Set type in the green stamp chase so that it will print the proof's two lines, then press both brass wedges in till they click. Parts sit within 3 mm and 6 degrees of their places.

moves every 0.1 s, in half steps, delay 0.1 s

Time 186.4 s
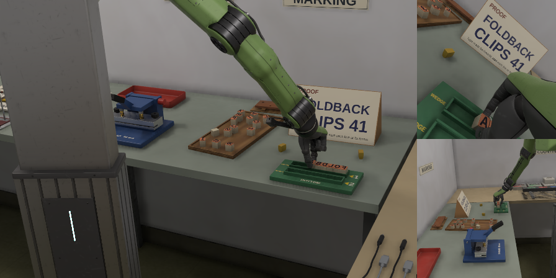C524 R558693633508600499548497588009t515530624i515562625m507545563r490543556e504587597

hold
hold
Rt501505499i501494498
Rt501500500i500499500
Rt500498500i500501500
Rt500497500i500502500
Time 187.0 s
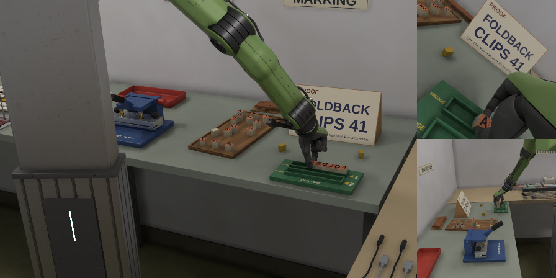C524 R558693632508600499548497588011t516528624i515563625m507545563r490543556e504588597

Ri500502500
Rt500499500
R502490501499500502500t500499500i500502500
R502472501500498506500t500498500i500504500m500500503r500499504
R503462511503504513500m500500506r500498506
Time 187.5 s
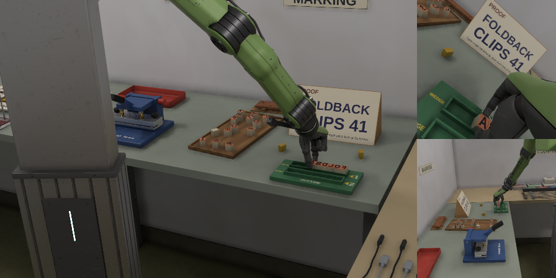C524 R558691632507600499548498588015t515526624i515567625m507545564r490542557e505585596

R505460528502518515500r500497507
R504472549503532513500m499500506r500499506
R498486562502544509500m499500503
R491496564503552505500m500500502
R484498558505554503500m500500502r500500501
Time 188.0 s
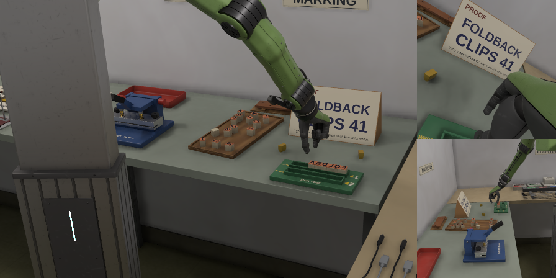C524 R558685644497600501572502570017t515525624i515569625m506545571r490540565e510579596

R483500547506546502500
R487500534504536501500
R490500520502524499500m500500501
R497500512m500499501
R499500504500502500500
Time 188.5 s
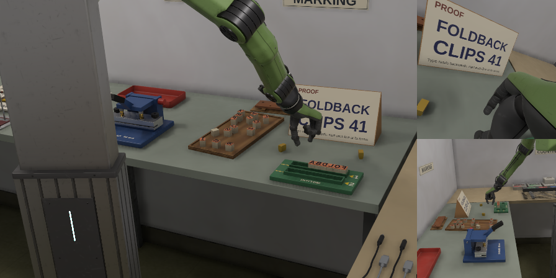C524 R555685652497600505588500547017t515525624i515569625m506544573r490540566e509581598

R500500500500500500500m500500501
Rm500500501
B500500504
B500500518
B500500537
R499500504 B500500554
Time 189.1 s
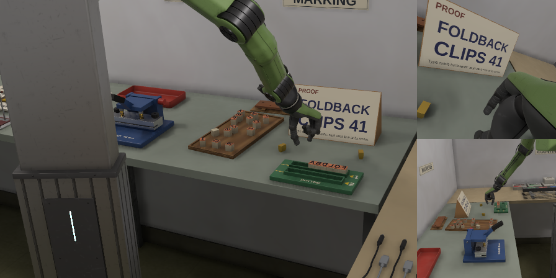C524 R554685655497600505588500548017t515525624i515569625m506543574r490540566e509581599

B500500562
B500500563
B500500556
B500500542
B500500523
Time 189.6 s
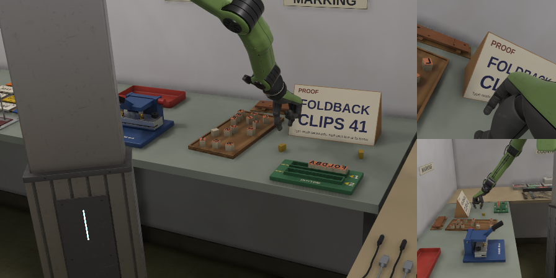C524 R543685686496600505576500565017t515525624i515569625m506543574r490540566e511582622

hold
R501500496
hold
hold
hold
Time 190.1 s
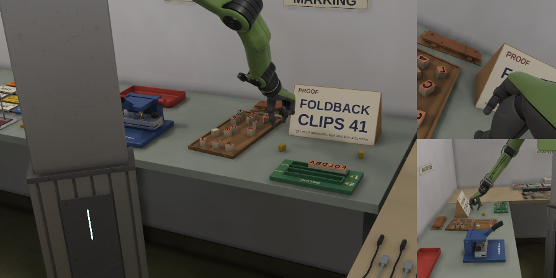C524 R541685691496600504573500568017t515525624i515569625m506543574r490540566e511581626

R498500501500502500500
R492502508501510498500
R483506516501522498500
R472508528502536499500
R466508534502546499500
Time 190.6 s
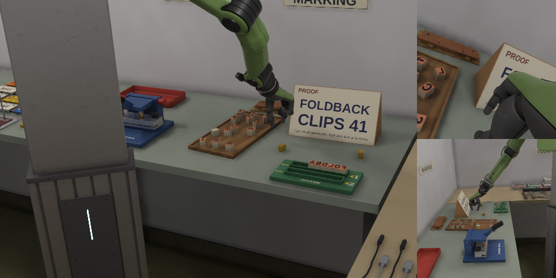C524 R539686693497600505580499560017t515525624i515569625m506543574r490540566e508585627

R461504537502550499500
R462502535501554498500
R460498533500554500500
R459498530502554501500
R459496528501554502500
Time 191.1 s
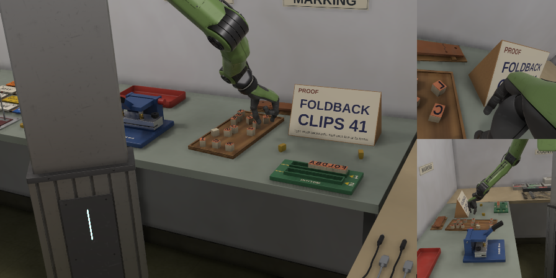C524 R529687702501600508598497518017t515525624i515569625m506543574r490540566e499599633

R458496526499554502500
R454498525498554501500
R452500524497556503500
R451500522497554503500
R449502521497554503500
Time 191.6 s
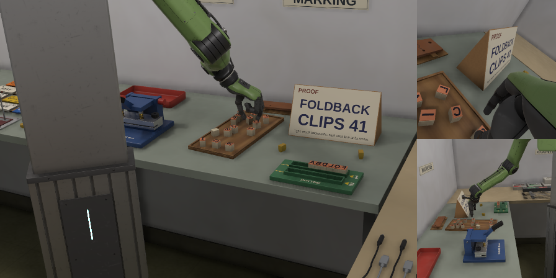C524 R517686709502600507595500469017t515525624i515569625m506543574r490540566e487609647

R449504519497552503500
R450506518498548501500
R459508514496540501500
R468508510496530501500
R484504506498516499500
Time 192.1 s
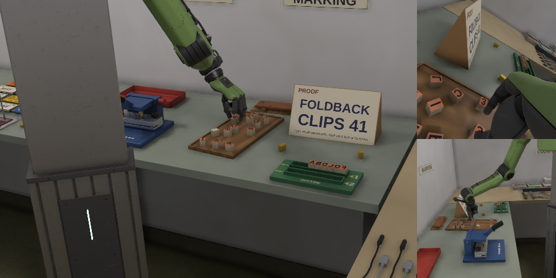C524 R505688713503600503574500433017t515525624i515569625m506543574r490540566e476613662

R494502500
hold
hold
R506510493
R510518486502500499500
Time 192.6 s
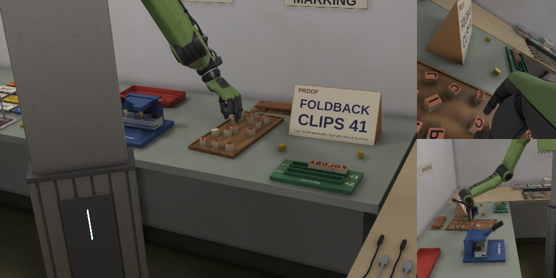C524 R504688713503600502571499429017t515525624i515569625m506543574r490540566e475613662

R509524488500500500500
R503524495497500503500
R499522502497500505500
R499520502497500503500
hold
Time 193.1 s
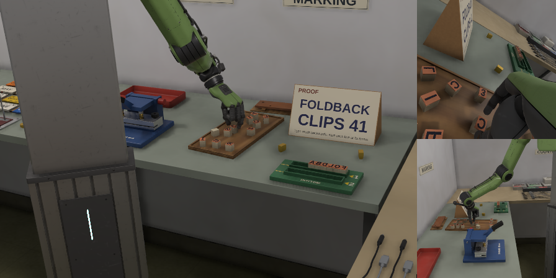C524 R505694711501600501571500429017t515525624i515569625m506543574r490540566e474613665

hold
hold
R500500500500500500500t500507501i500495500
Rt500508501
Rt500504500i500495500
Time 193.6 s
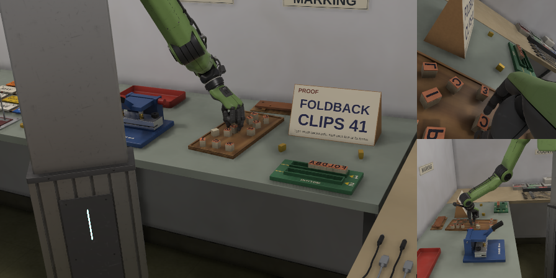C524 R506695711501600500571500429012t515528625i515567626m506543574r490540566e474613665

Rt500504500i500495500
Rt500504499i500496499
Rt500509498i501493498m500500498r500500498
Rt501513496i502489496m500500497r500500497
Rt501512496m500500497r500500497
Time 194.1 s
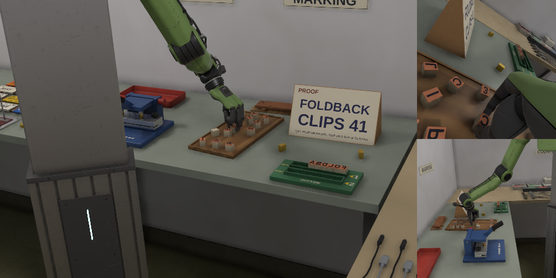C524 R506695711501600500571500429007t515532625i516564625m506544573r490540564e474613665

Rt501512496i502488496m500500497r500500497
Ri501488497m500500497r500500497
Rm500500497r500500497
hold
Rm500500497r500501497
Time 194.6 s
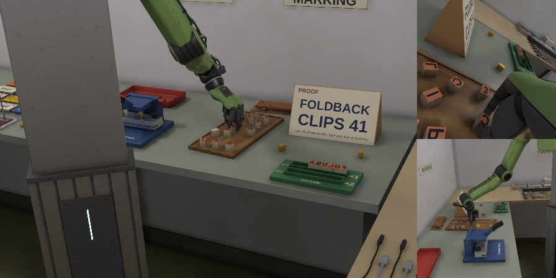C524 R506695711501600500571500429007t515532624i515564625m507544568r490540559e474613665

hold
R500496500m500500497r500501498
R498484499501500498500
R501470498501498496500m500501497r500501499
R505456495503492495500
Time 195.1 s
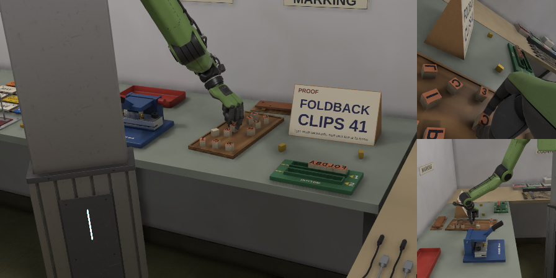C524 R505692711502600501571499430007t515532624i515564625m507544564r490542557e475613663

R515452492504486493500
R529462485505470495500
R545476479505456495500
R555484473505448495500
R556488469505448495500
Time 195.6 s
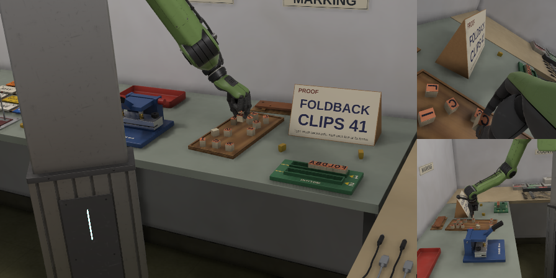C524 R514684708506600507588498453007t515532624i515564625m507545563r490542556e486609647

R552492468505448495500
R546494469505452495500
R536496473503460497500
R525500478501470498500
R514502487
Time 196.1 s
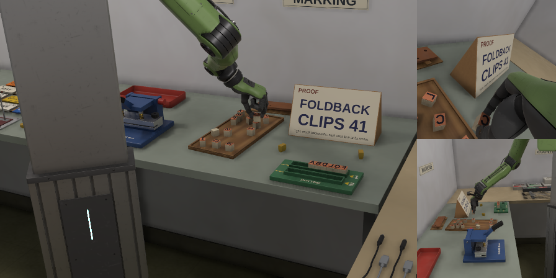C524 R525682700505599512599496491007t515532624i515564625m507545563r490542556e498599633

R505500497500496500500
hold
hold
R498500499500500500500
hold
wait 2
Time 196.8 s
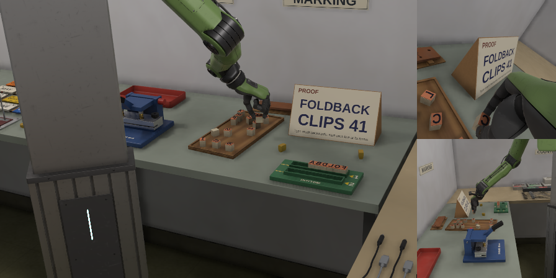C524 R525683700505599512600496493007t515532624i515564625m507545563r490542556e499598632

hold
B500500495
B500500481
R501500498 B500500462
R501500496 B500500447
B500500442
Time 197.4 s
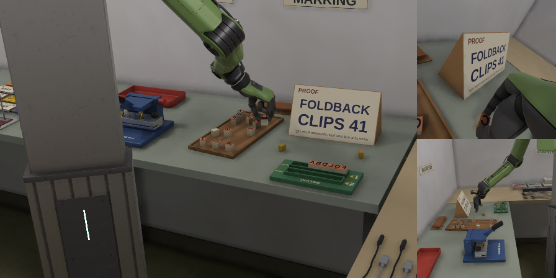C524 R532683688506599511599496483007t515532624i515564625m507545563r490542556e499598623

B500500447
R498498499 B500500462
B500500482
R499498504
hold
